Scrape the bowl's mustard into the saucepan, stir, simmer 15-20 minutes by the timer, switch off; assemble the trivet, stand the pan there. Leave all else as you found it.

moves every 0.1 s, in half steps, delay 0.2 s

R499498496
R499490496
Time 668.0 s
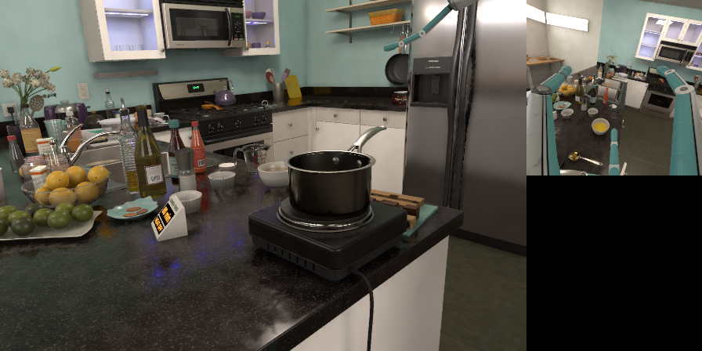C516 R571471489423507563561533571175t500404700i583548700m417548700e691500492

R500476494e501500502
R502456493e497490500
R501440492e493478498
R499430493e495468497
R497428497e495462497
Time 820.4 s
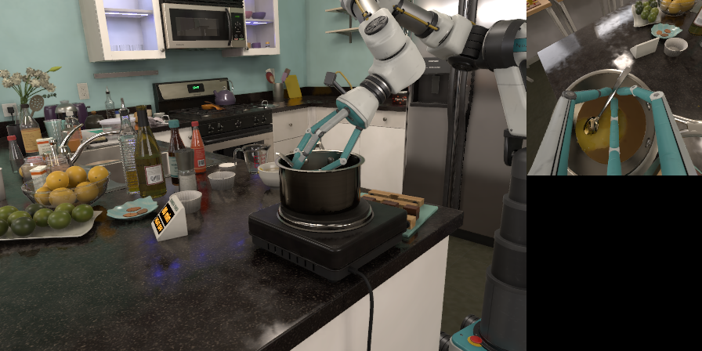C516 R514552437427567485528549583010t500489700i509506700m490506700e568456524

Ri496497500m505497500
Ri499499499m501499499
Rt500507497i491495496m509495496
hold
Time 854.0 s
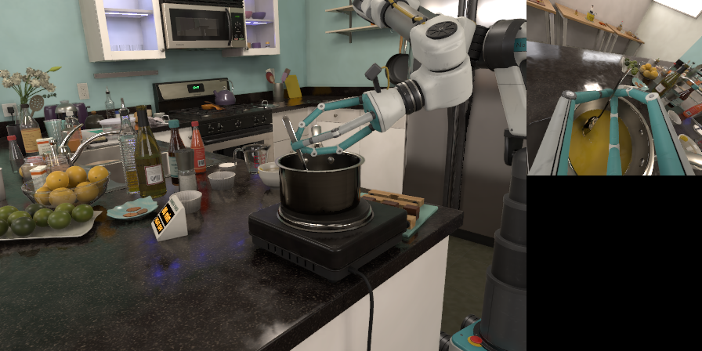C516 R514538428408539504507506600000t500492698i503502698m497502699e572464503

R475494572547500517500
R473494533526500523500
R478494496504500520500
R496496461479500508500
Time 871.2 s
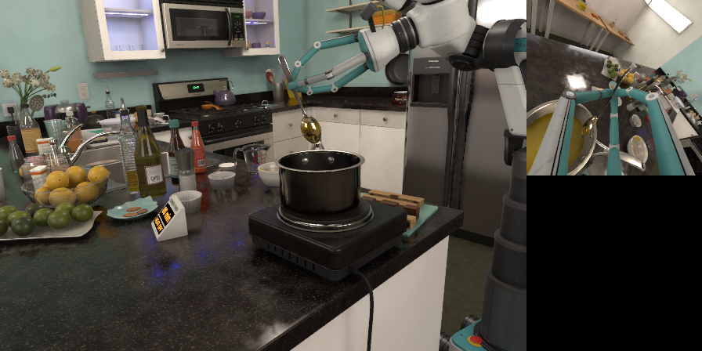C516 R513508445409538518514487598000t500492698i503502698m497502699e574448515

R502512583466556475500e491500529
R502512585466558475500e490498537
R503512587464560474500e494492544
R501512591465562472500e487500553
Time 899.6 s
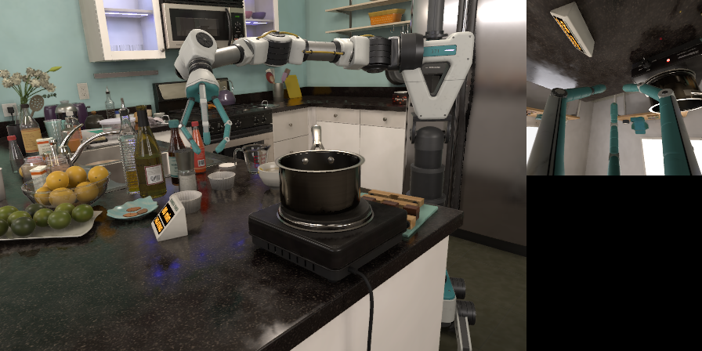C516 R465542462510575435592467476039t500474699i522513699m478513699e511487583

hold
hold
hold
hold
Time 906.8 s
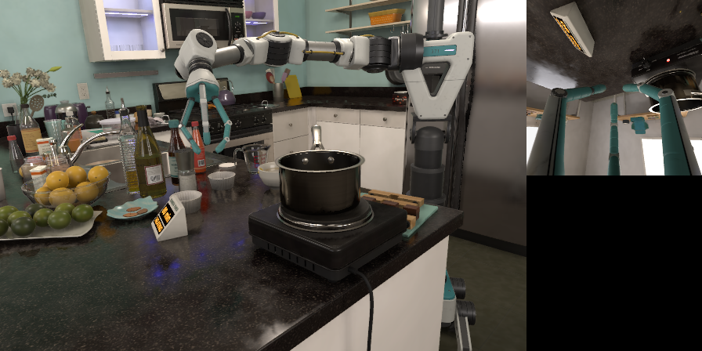C516 R465542462510575435592467476039t500474699i522513699m478513699e511487583

hold
hold
hold
hold
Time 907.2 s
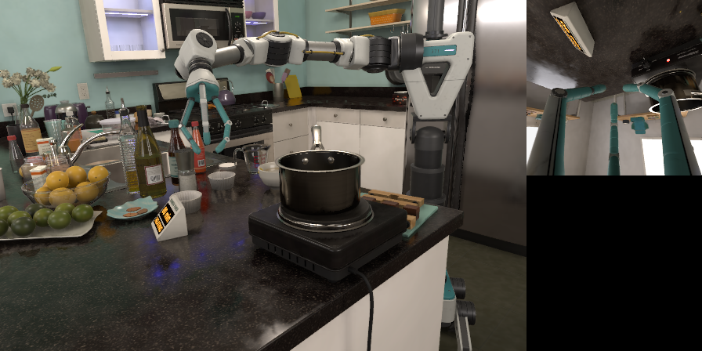C516 R465542462510575435592467476039t500474699i522513699m478513699e511487583

hold
hold
hold
hold
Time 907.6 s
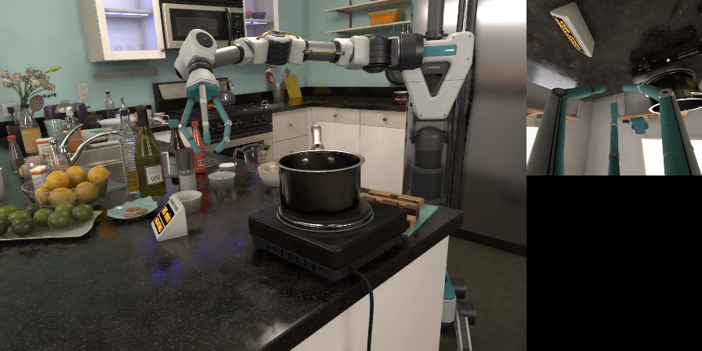C516 R465542462510575435592467476039t500474699i522513699m478513699e511487583

hold
hold
hold
hold
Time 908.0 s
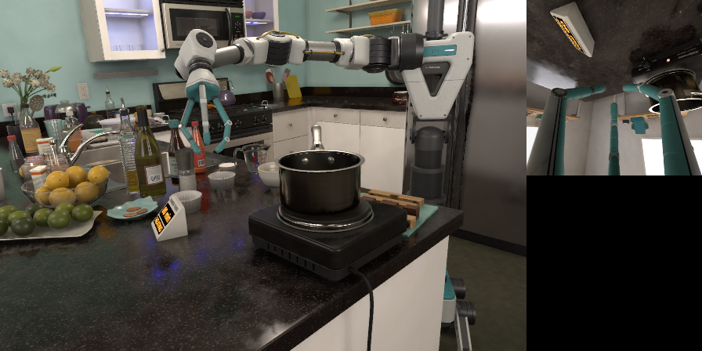C516 R465542462510575435592467476039t500474699i522513699m478513699e511487583

hold
hold
hold
hold
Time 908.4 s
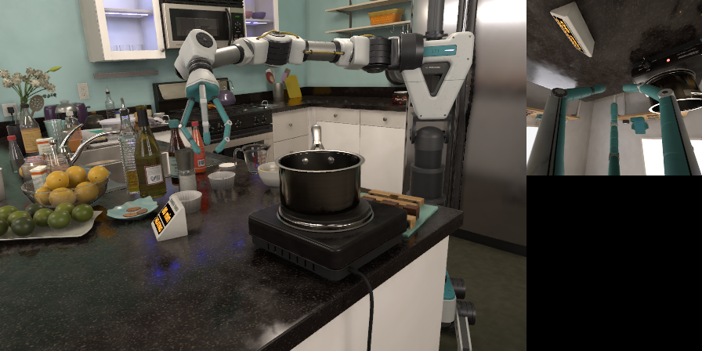C516 R465542462510575435592467476039t500474699i522513699m478513699e511487583

hold
hold
hold
hold
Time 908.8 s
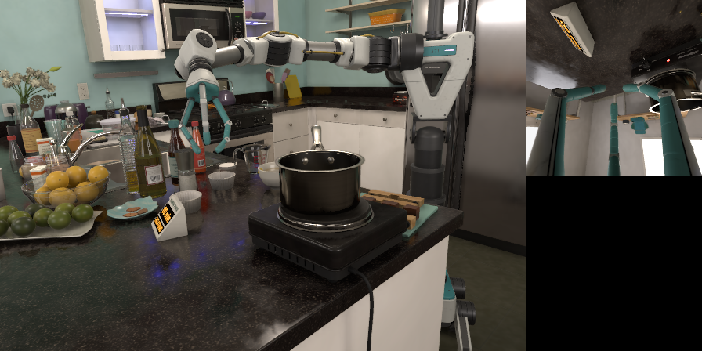C516 R465542462510575435592467476039t500474699i522513699m478513699e511487583

hold
hold
hold
hold
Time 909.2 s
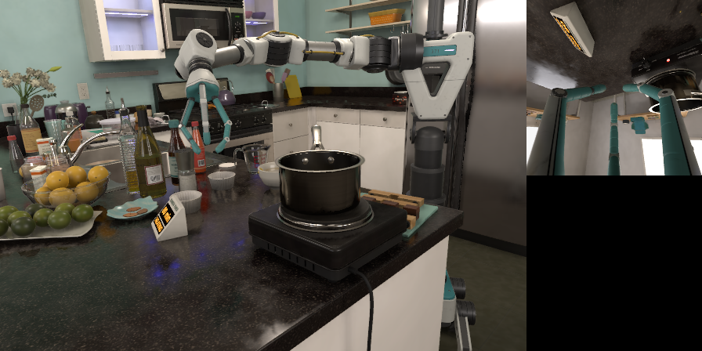C516 R465542462510575435592467476039t500474699i522513699m478513699e511487583

hold
hold
hold
hold
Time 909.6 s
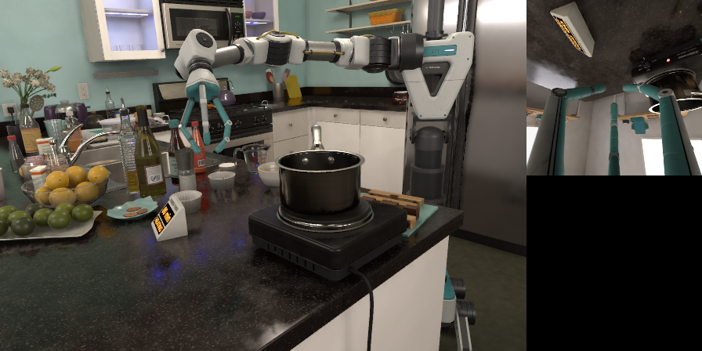C516 R465542462510575435592467476039t500474699i522513699m478513699e511487583

hold
hold
hold
hold
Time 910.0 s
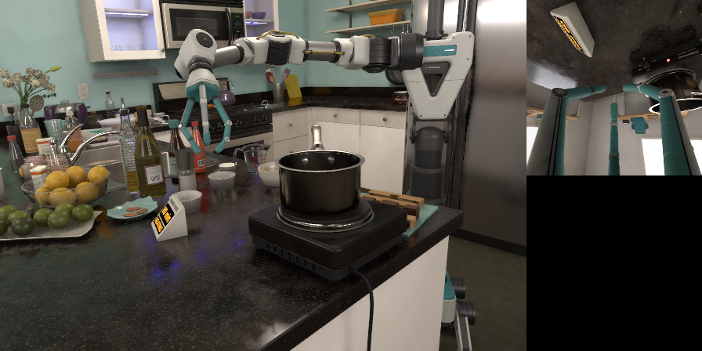C516 R465542462510575435592467476039t500474699i522513699m478513699e511487583

hold
hold
hold
hold
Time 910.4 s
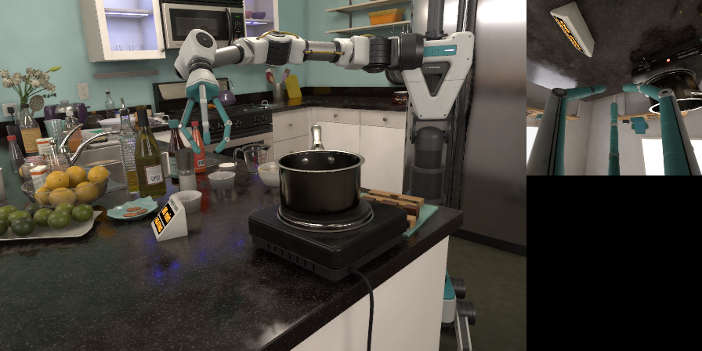C516 R465542462510575435592467476039t500474699i522513699m478513699e511487583

hold
hold
hold
hold
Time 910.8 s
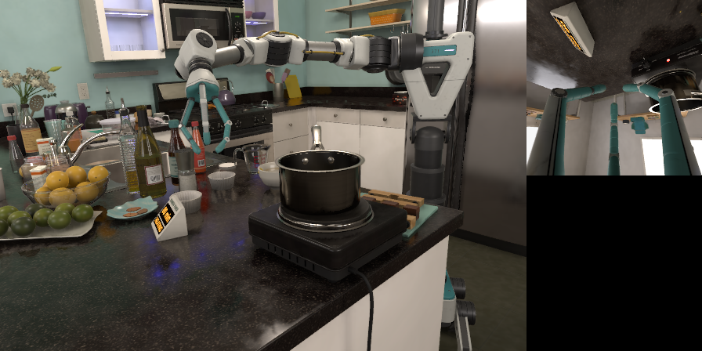C516 R465542462510575435592467476039t500474699i522513699m478513699e511487583

hold
hold
hold
hold
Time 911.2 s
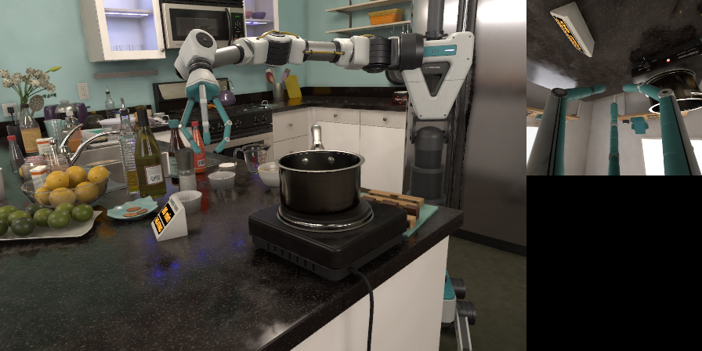C516 R465542462510575435592467476039t500474699i522513699m478513699e511487583

hold
hold
hold
hold
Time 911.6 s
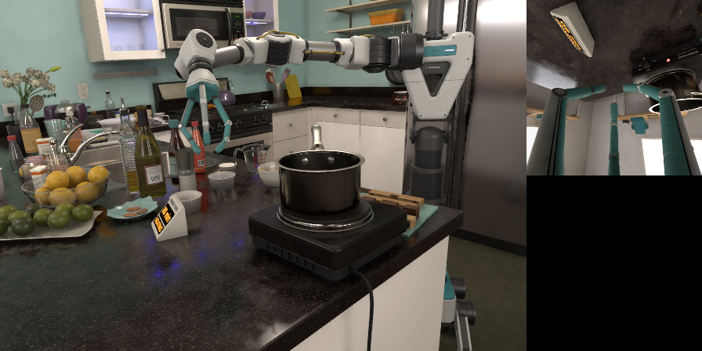C516 R465542462510575435592467476039t500474699i522513699m478513699e511487583

hold
hold
hold
hold
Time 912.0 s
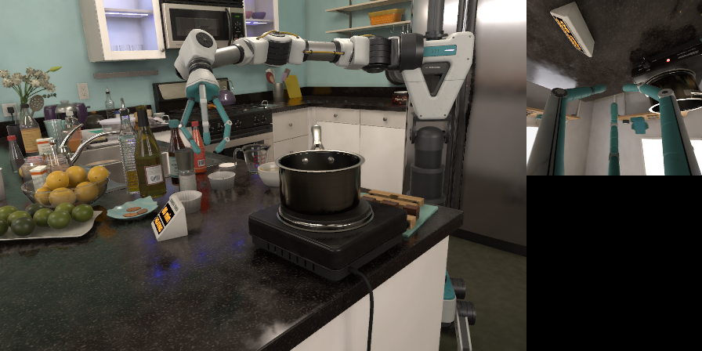C516 R465542462510575435592467476039t500474699i522513699m478513699e511487583

hold
hold
hold
hold
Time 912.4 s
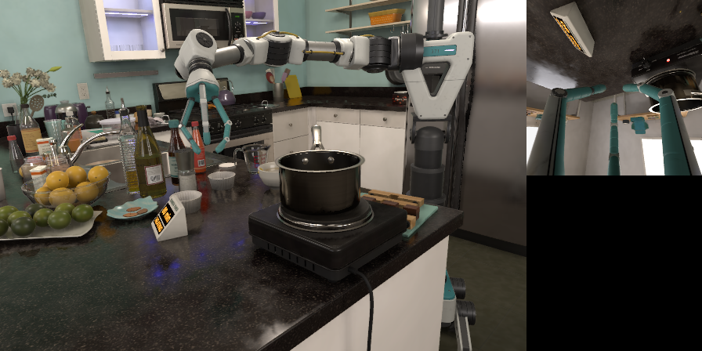C516 R465542462510575435592467476039t500474699i522513699m478513699e511487583

hold
hold
hold
hold
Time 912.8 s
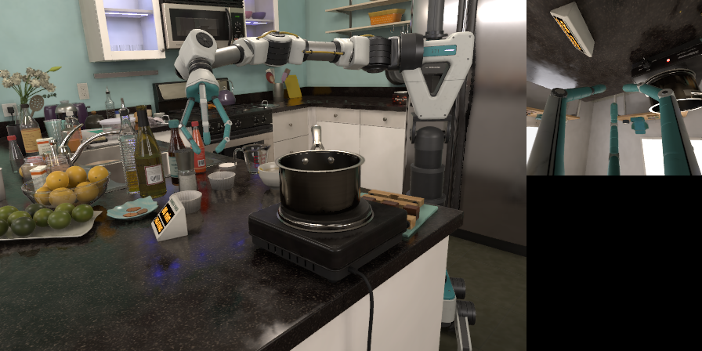C516 R465542462510575435592467476039t500474699i522513699m478513699e511487583

hold
hold
hold
hold
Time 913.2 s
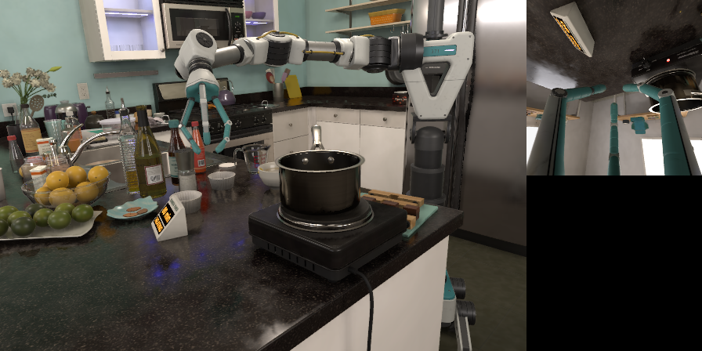C516 R465542462510575435592467476039t500474699i522513699m478513699e511487583

hold
hold
hold
hold
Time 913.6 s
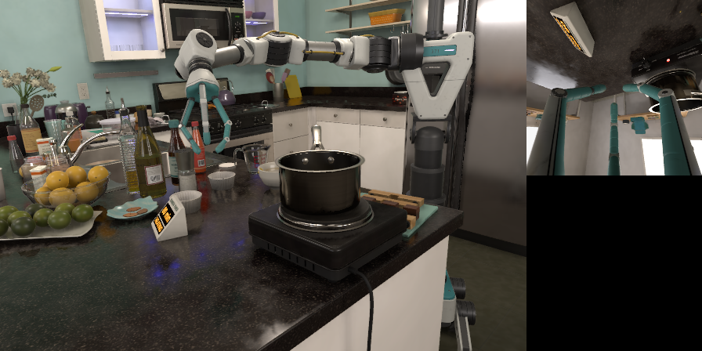C516 R465542462510575435592467476039t500474699i522513699m478513699e511487583

hold
hold
hold
hold
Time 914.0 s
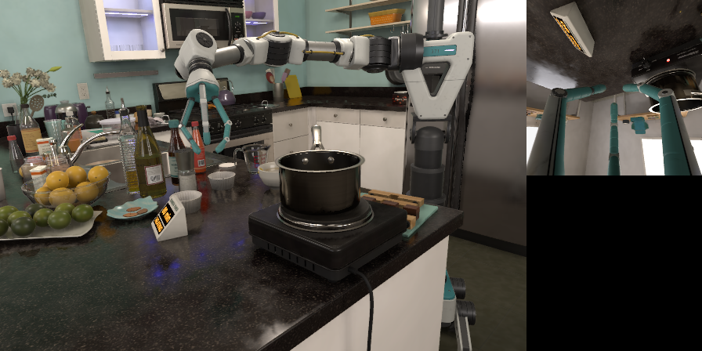C516 R465542462510575435592467476039t500474699i522513699m478513699e511487583

hold
hold
hold
hold
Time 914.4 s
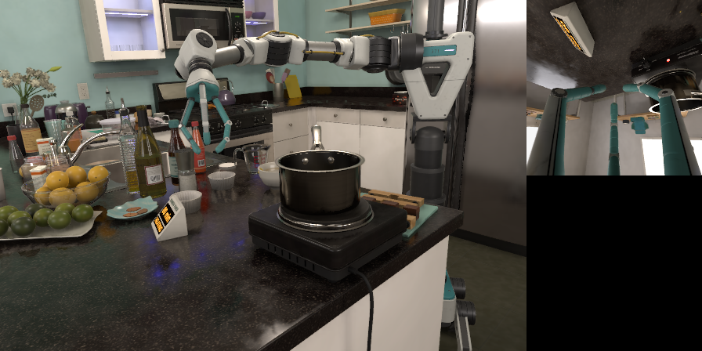C516 R465542462510575435592467476039t500474699i522513699m478513699e511487583

hold
hold
hold
hold
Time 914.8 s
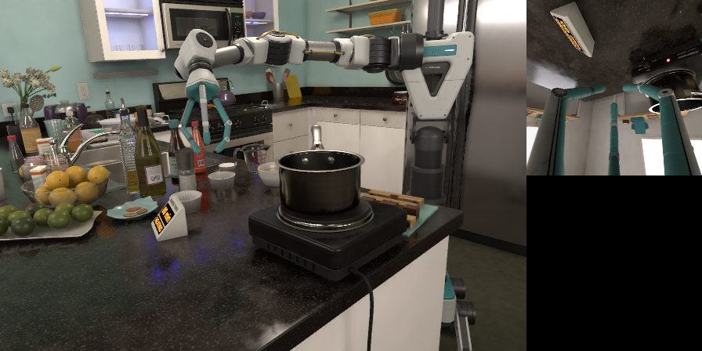C516 R465542462510575435592467476039t500474699i522513699m478513699e511487583

hold
hold
hold
hold
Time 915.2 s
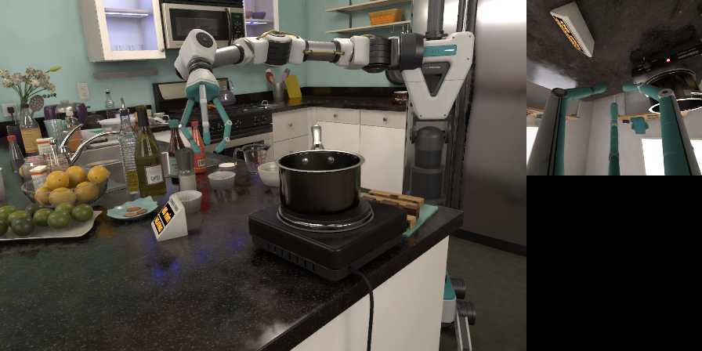C516 R465542462510575435592467476039t500474699i522513699m478513699e511487583

hold
hold
hold
hold
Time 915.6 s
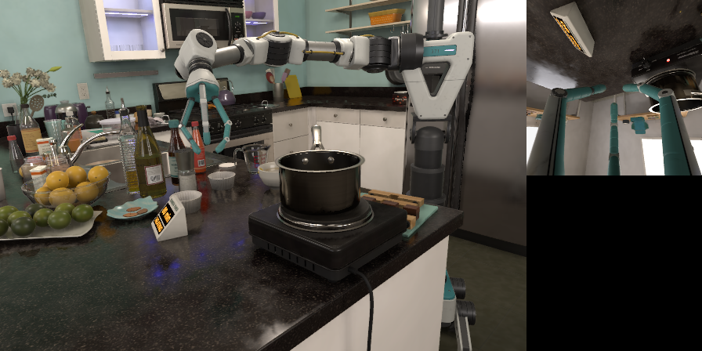C516 R465542462510575435592467476039t500474699i522513699m478513699e511487583

hold
hold
hold
hold
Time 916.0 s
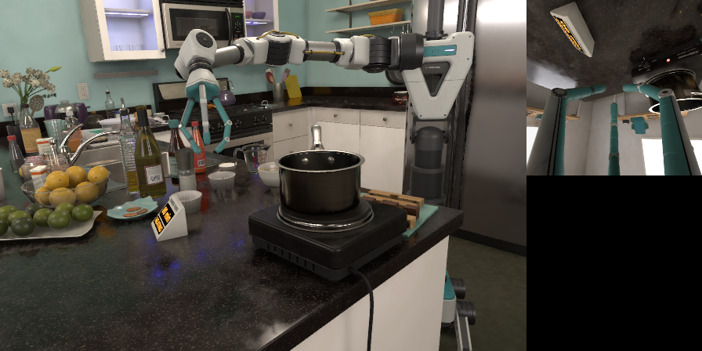C516 R465542462510575435592467476039t500474699i522513699m478513699e511487583

hold
hold
hold
hold
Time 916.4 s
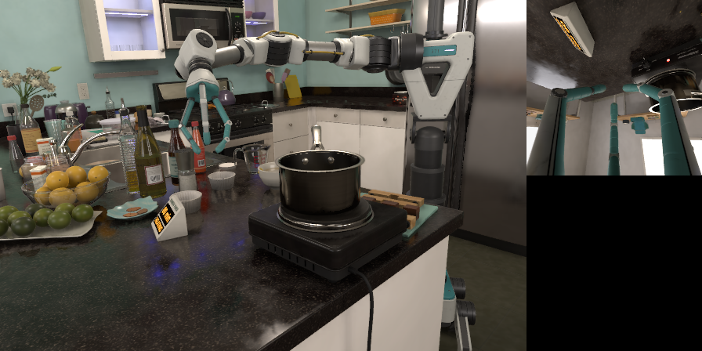C516 R465542462510575435592467476039t500474699i522513699m478513699e511487583

hold
hold
hold
hold
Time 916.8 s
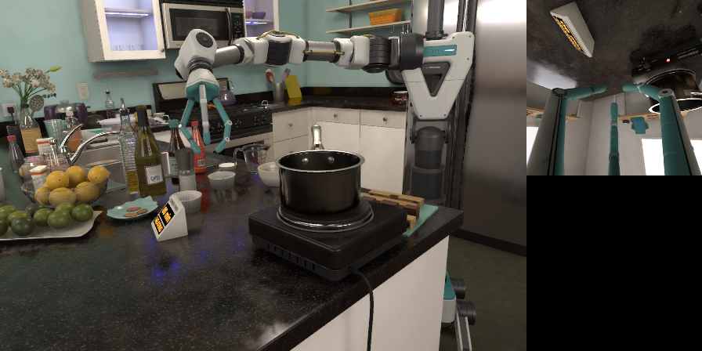C516 R465542462510575435592467476039t500474699i522513699m478513699e511487583

hold
hold
hold
hold
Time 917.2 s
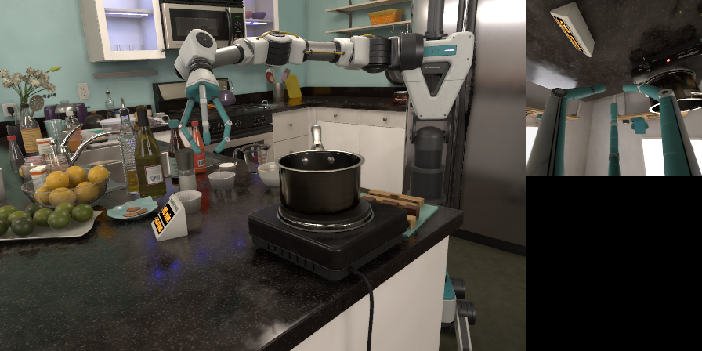C516 R465542462510575435592467476039t500474699i522513699m478513699e511487583

hold
hold
hold
hold
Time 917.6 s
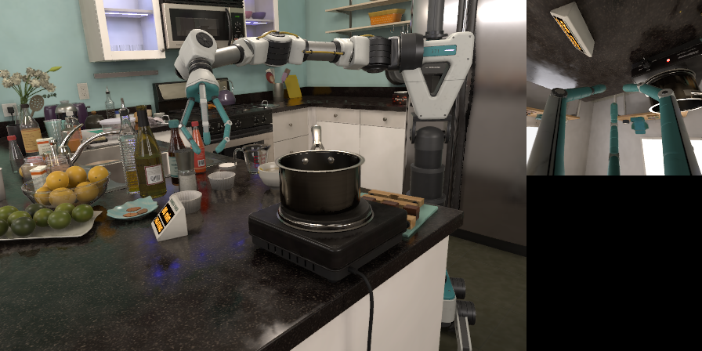C516 R465542462510575435592467476039t500474699i522513699m478513699e511487583

hold
hold
hold
hold
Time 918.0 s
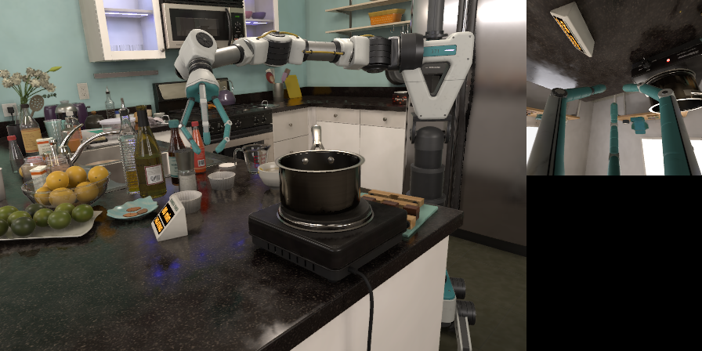C516 R465542462510575435592467476039t500474699i522513699m478513699e511487583

hold
hold
hold
hold
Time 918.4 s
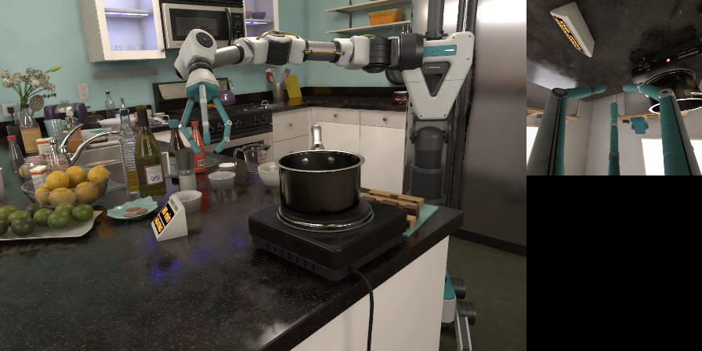C516 R465542462510575435592467476039t500474699i522513699m478513699e511487583

hold
hold
hold
hold
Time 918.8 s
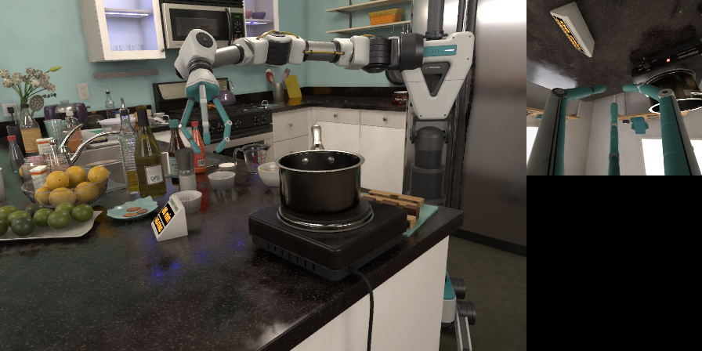C516 R465542462510575435592467476039t500474699i522513699m478513699e511487583

hold
hold
hold
hold
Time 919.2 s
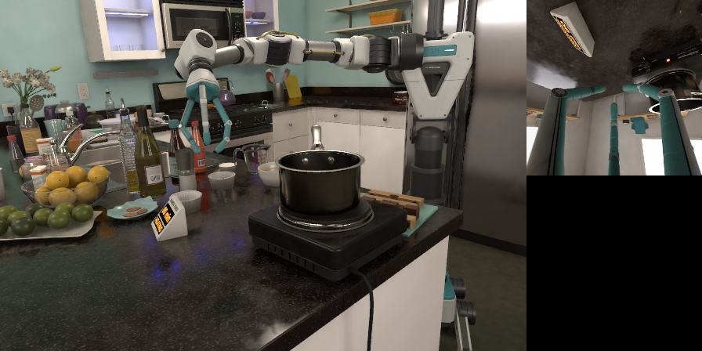C516 R465542462510575435592467476039t500474699i522513699m478513699e511487583

hold
hold
hold
hold
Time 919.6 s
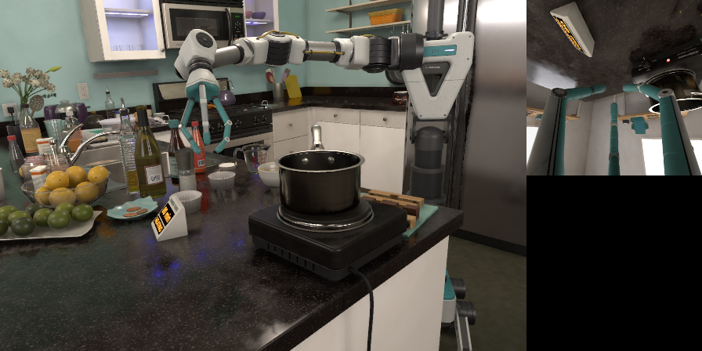C516 R465542462510575435592467476039t500474699i522513699m478513699e511487583

hold
hold
hold
hold
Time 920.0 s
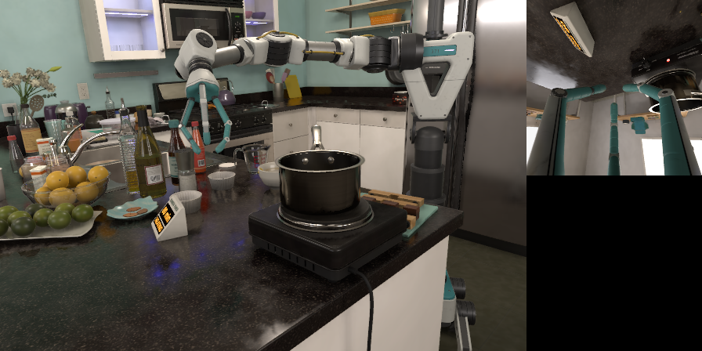C516 R465542462510575435592467476039t500474699i522513699m478513699e511487583

hold
hold
hold
hold
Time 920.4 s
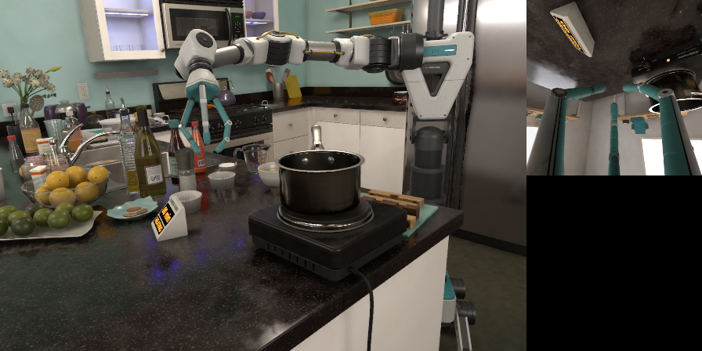C516 R465542462510575435592467476039t500474699i522513699m478513699e511487583

hold
hold
hold
hold
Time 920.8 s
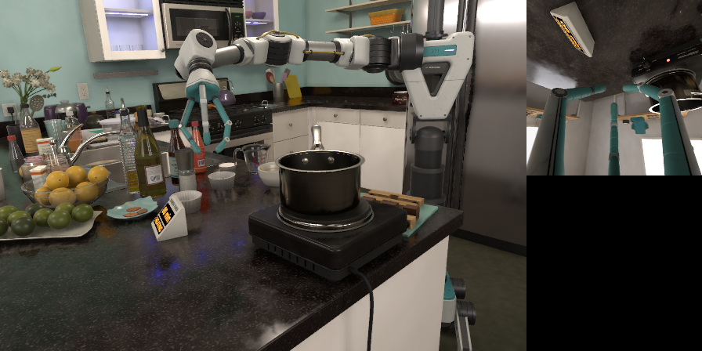C516 R465542462510575435592467476039t500474699i522513699m478513699e511487583

hold
hold
hold
hold
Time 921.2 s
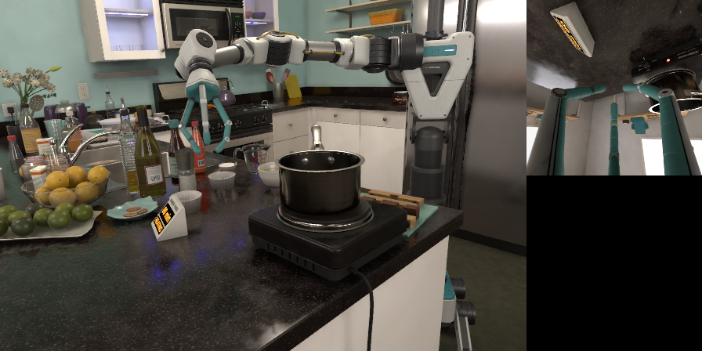C516 R465542462510575435592467476039t500474699i522513699m478513699e511487583

hold
hold
hold
hold
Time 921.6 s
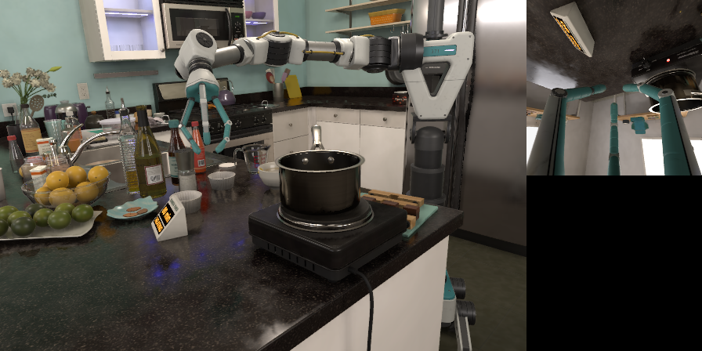C516 R465542462510575435592467476039t500474699i522513699m478513699e511487583

hold
hold
hold
hold
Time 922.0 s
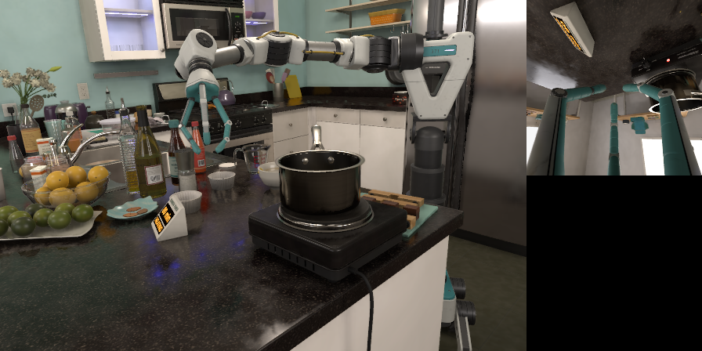C516 R465542462510575435592467476039t500474699i522513699m478513699e511487583

hold
hold
hold
hold
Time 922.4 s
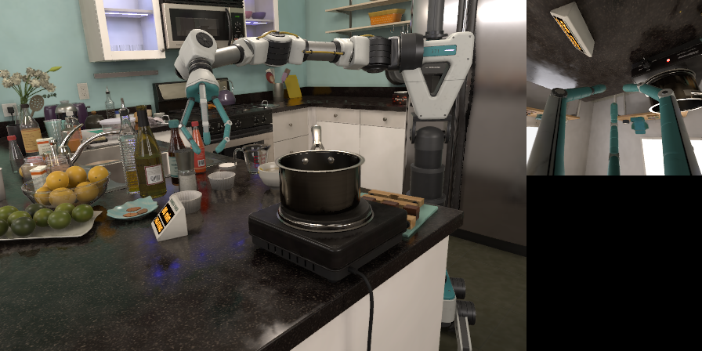C516 R465542462510575435592467476039t500474699i522513699m478513699e511487583

hold
hold
hold
hold
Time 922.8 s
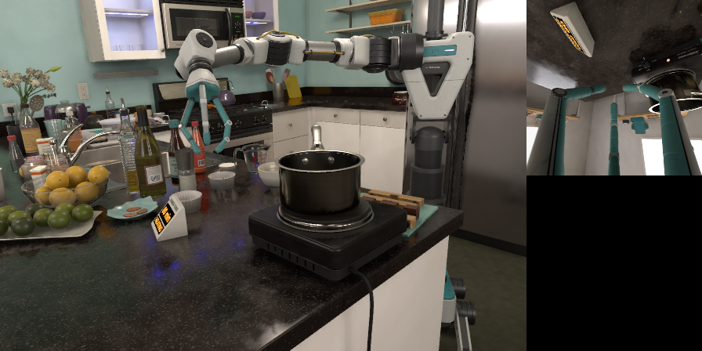C516 R465542462510575435592467476039t500474699i522513699m478513699e511487583

hold
hold
hold
hold
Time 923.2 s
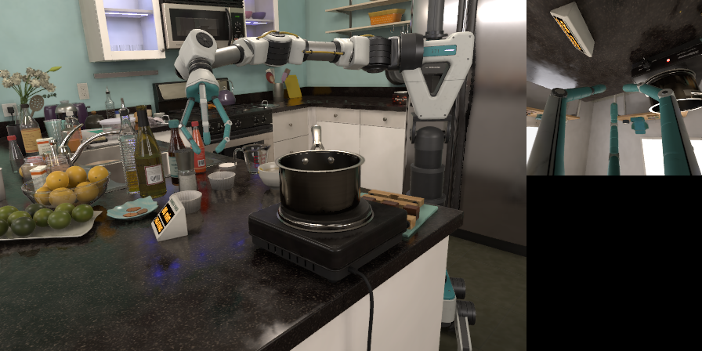C516 R465542462510575435592467476039t500474699i522513699m478513699e511487583

hold
hold
hold
hold
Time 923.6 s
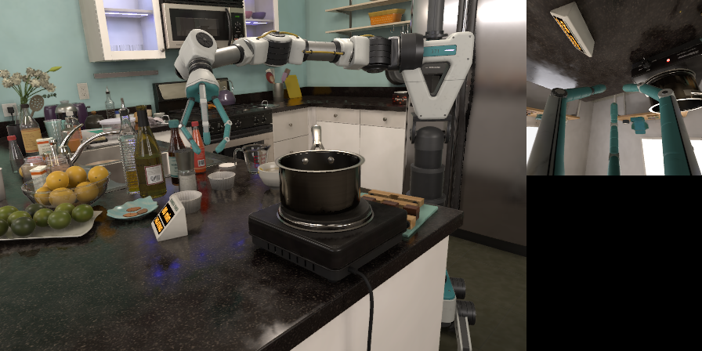C516 R465542462510575435592467476039t500474699i522513699m478513699e511487583

hold
hold
hold
hold
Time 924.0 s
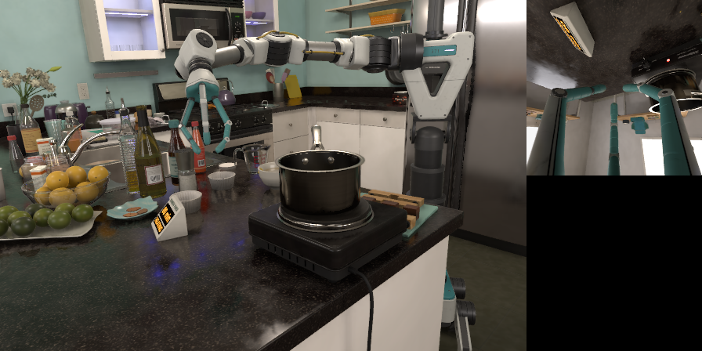C516 R465542462510575435592467476039t500474699i522513699m478513699e511487583

hold
hold
hold
hold
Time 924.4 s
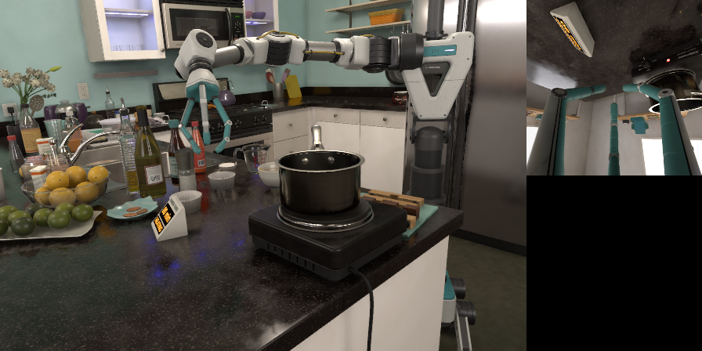C516 R465542462510575435592467476039t500474699i522513699m478513699e511487583

hold
hold
hold
hold
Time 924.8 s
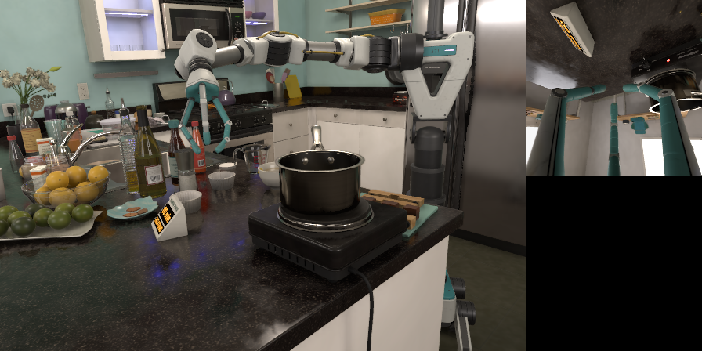C516 R465542462510575435592467476039t500474699i522513699m478513699e511487583

hold
hold
hold
hold
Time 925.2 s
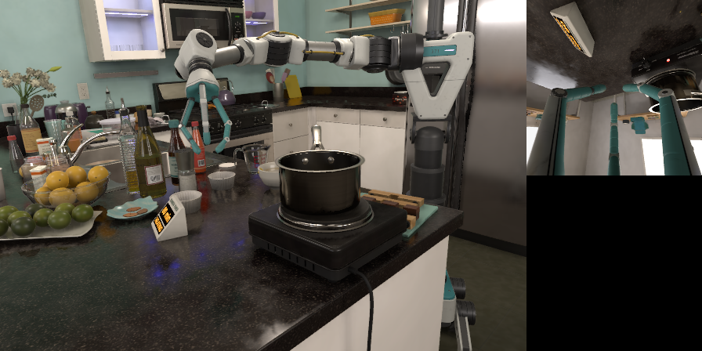C516 R465542462510575435592467476039t500474699i522513699m478513699e511487583

hold
hold
hold
hold
